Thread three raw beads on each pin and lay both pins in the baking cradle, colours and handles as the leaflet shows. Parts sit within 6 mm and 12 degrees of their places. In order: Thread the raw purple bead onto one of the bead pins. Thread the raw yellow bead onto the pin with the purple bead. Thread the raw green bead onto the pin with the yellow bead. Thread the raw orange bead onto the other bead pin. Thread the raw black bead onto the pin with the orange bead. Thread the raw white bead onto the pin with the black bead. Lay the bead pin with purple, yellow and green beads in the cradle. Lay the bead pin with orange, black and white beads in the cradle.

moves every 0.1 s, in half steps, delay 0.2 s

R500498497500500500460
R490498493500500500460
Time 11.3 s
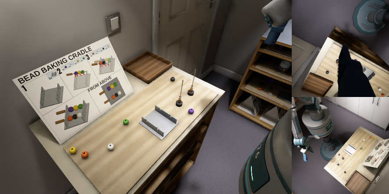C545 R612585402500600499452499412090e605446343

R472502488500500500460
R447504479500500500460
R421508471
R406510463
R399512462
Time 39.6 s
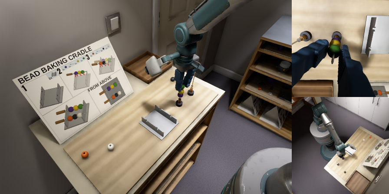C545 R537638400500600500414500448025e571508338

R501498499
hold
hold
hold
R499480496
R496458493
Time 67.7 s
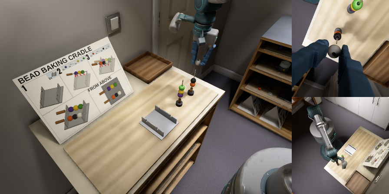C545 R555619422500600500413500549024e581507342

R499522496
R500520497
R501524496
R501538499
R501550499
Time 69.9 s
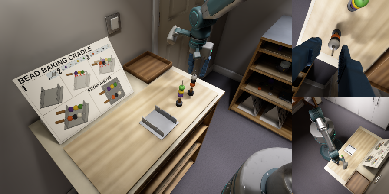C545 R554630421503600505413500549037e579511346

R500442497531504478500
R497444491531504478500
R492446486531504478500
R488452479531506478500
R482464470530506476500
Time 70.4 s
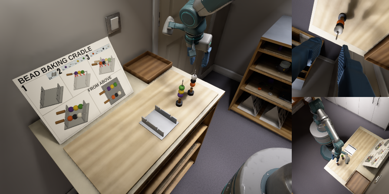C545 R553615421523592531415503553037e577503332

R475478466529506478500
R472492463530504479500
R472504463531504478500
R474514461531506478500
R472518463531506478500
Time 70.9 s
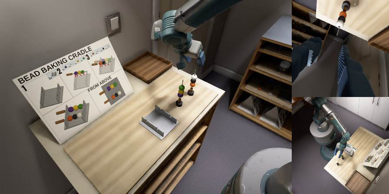C545 R547609413542574553418505558037e570501323

R474520464531504478500
R476522464531504478478
R478522466531506478500
R476522467531506478500
R476524467530506479500
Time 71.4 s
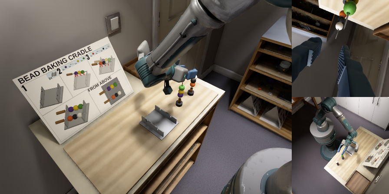C545 R539615404557545569422504562037e552509324

R478526466530504479500
R481530469531504478500
R483530474531504478500
R500524494523504483500
R517512512514504489500
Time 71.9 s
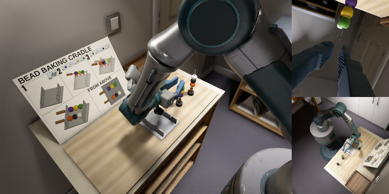C545 R533622396566512574425501566015e531527326

R518504513
hold
hold
hold
R510494510501500499500
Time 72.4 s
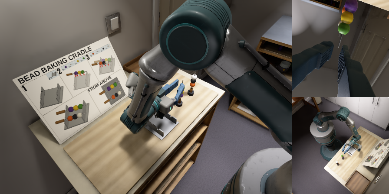C545 R534625397568501574426500568015e524538330

R521492521
R528494529
R529494527
R528496523
R522496517
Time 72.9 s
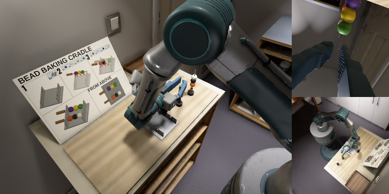C545 R538624402568500574426500568015e526537333

R514498509
hold
hold
R500498497500500500484
hold
hold
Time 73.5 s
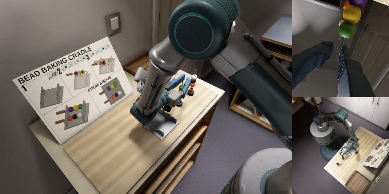C545 R542624405568500574426500568015e529536336

hold
hold
hold
R501494499
R501478499
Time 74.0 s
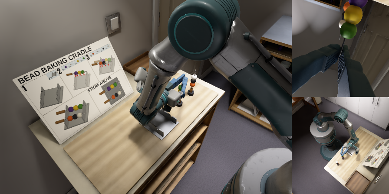C545 R542624405568500574426500568002e529536336

R501462499499500501500
R504458501491500508500
R506466506483500517500
R503478506477500522500
R499488501474500525500
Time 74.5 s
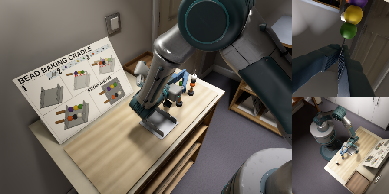C545 R542618406568506574426500568002e532530334

R494496500473498527500
R493502498470498526500
R494508497470500526500
R492510497471500528500
R489514494473500527500
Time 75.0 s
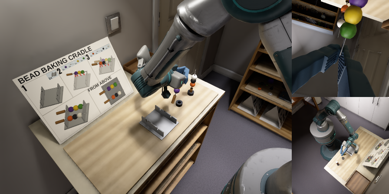C545 R541617407562539568426500567002e545516328

R489518491471500525500
R487522490470498526500
R486524488471500528500
R483526486471500528500
R479528484470500526500
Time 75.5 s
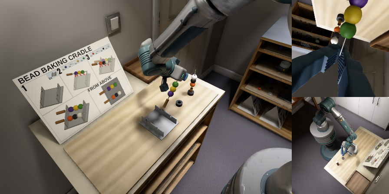C545 R538622405549568554426500567002e555509327

R479532481470500526500
R476534478473500527500
R475536477473498527500
R471540473470498526500
R469544471470500526500
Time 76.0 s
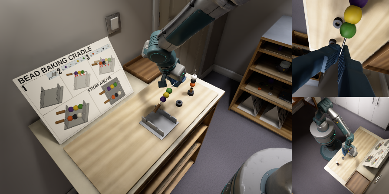C545 R532631401530590533426500568002e560507329

R466546468471500528500
R467550466473500527500
R468554464474500525500
R476550473480500520500
R487540484489500511500
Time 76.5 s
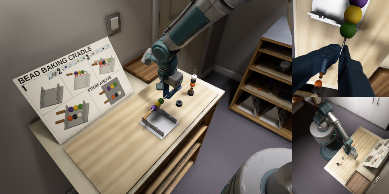C545 R523645393507599508426500568002e560511335

R496522490493500504500
hold
R501498496500500500500
hold
hold
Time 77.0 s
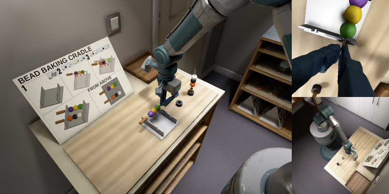C545 R520652391500600500426500568002e558515341

R501510499499502501500
R500524500497502503500
R500532500
R500530500
R501522499
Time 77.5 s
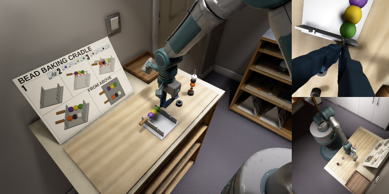C545 R520656391499600499427500568002e558517343

R501512499
R504506499
R503504500500500500510
hold
R501498499
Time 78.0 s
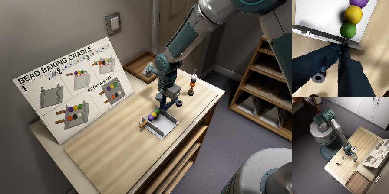C545 R520661391499600499427500568002e556520345

hold
hold
hold
hold
hold
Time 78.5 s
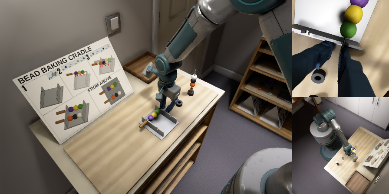C545 R520661392499600499427500568016e556520346

R500478500
R499458501501500499500
R500448500506500497500
R504452501511500492500
R513460504517500483500
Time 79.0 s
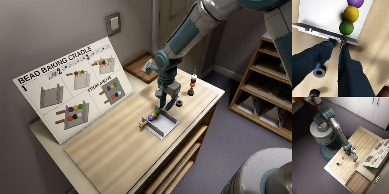C545 R520656392500600500427500568016e557518344

R518468510524500476500
R522470514527500473500
R527472516529502472500
R529472516530502474500
R528474515530500474500
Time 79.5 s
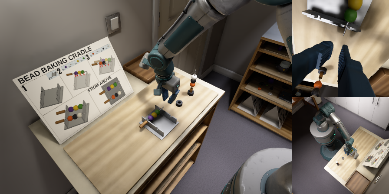C545 R524646395517597518427500568016e557513336

R529472516530500471500
R529474516530500471500
R529474516529500472500
R529474516530500474500
R528472517530500474500
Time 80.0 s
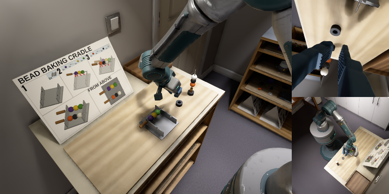C545 R532640400540581543427500568016e552513331

R528472517530500474500
R529474516529500472500
R531476517529502472500
R531476517529502472500
R529476519531500472500
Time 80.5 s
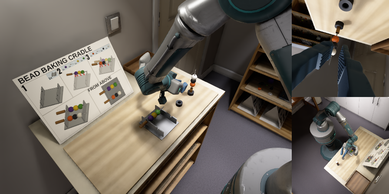C545 R539633405556556561427500568016e545517331

R529478519531500472500
R528480520529500472500
R528482520529500472500
R528484520527500473500
R527486522526502478500
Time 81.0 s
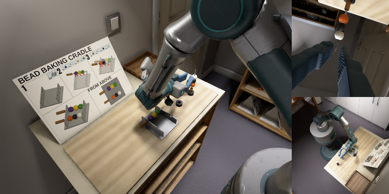C545 R546627411566522571427500568016e538527336

R524490519520502483500
R515494510510500490500
hold
hold
hold
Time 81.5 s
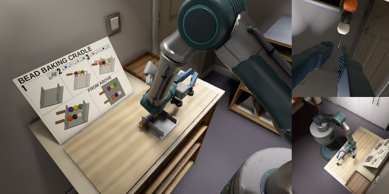C545 R551625416568500573427500568016e534536344

R510498510
R520496520
R527494527
R528494526501500499500
R527494522
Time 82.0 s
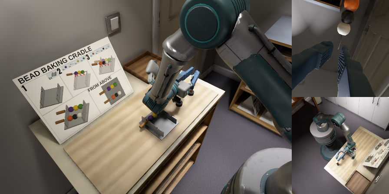C545 R554625419568500573427500568016e536537346

R521496513
R513496504
hold
R501498499
R501498499500500500484
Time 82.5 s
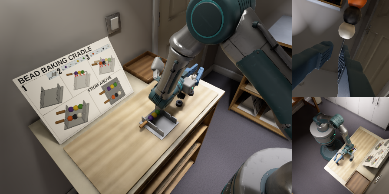C545 R559625423568499573427500568016e540536350

hold
hold
hold
hold
hold
R500494497
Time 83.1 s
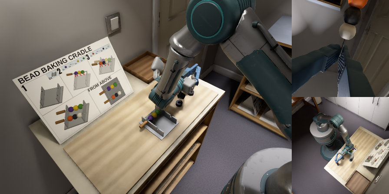C545 R559625423568500573427500568002e540536350

R500478497
R501460496499500501500
R502456493490500510500
R500464489481500518500
R496476484477500522500
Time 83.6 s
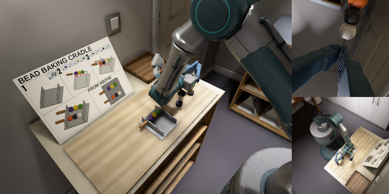C545 R559620423568501573427501568002e541533348

R492488480474500525500
R489498477471500528500
R488504476471500528500
R488508473470500526500
R486512472470500526500
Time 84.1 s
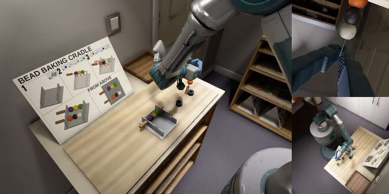C545 R557616419565532569427500568002e551517337

R485516470471500528500
R485518470471500528500
R482522467471500528500
R481524466471500528500
R478528463471500525500
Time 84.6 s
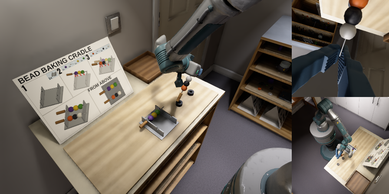C545 R553621412553564556427500568002e560508330

R478530460471500525500
R475534457471500528500
R471534456471500528500
R468536453470500526500
R465540450470498526500
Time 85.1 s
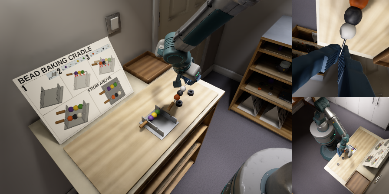C545 R546630402534587536427500569002e566504328

R465544447471498528500
R463546444471500528500
R461552443470500526500
R464554446473500524500
R474550459481500518500
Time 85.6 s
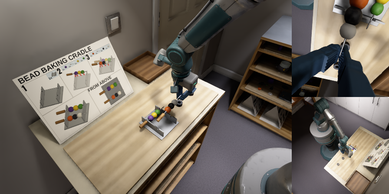C545 R536642389511599512427500568002e567505330

R486538474490500510500
R495520486496500504500
hold
hold
hold
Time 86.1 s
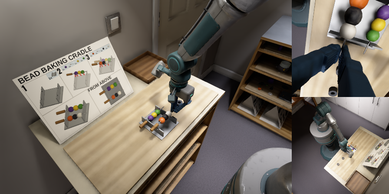C545 R531652382500600501427500568002e564510336

R500512494499502501500
R500524492497502503500
R500530494
R501528496
R503522497
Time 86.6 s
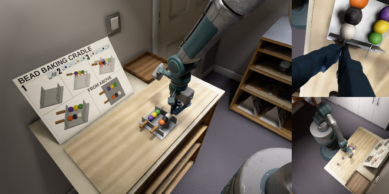C545 R531656381499600499427500569002e563511338

R501514499
R503506500
R503502500500500500510
hold
hold
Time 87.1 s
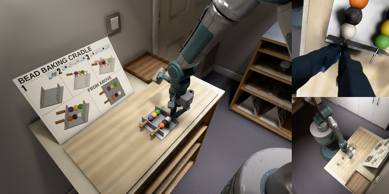C545 R531661381499600499427500569002e561514341

hold
hold
hold
R499482499
R497466500
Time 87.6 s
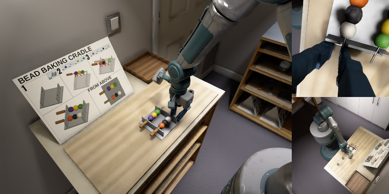C545 R531661381499600499427500569016e561514342

R499446499
R500430497500500500540
R499416499500500500540
R500410500500500500540
R501416499500500500540
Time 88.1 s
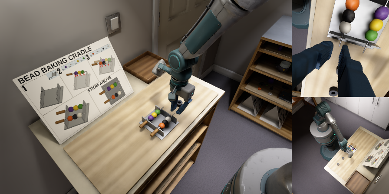C545 R531649382499600499427500569016e565509336

R501428496500500500540
R500446497500500500528
R500462497
R501480499
hold
